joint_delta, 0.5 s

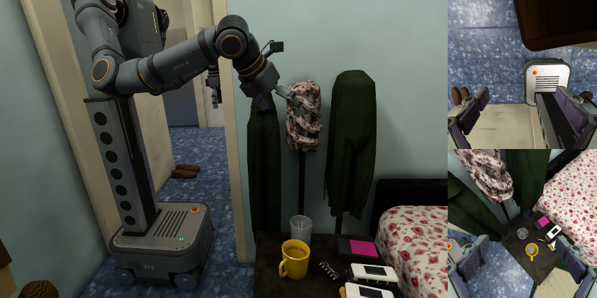R joints 24 37 79 64 -81 130, 610 -349 908, 43 44 -79, 71 -71 0, 106. L joints -16 0 131 0 -114 0, 322 216 816, 0 0 -100, 0 -100 0, 106. Torso joints 710. Camera 583 -977 1060, -19 91 -37, 98 17 -10

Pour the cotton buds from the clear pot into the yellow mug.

R495494490496510489500 L494498487498519499500 T449
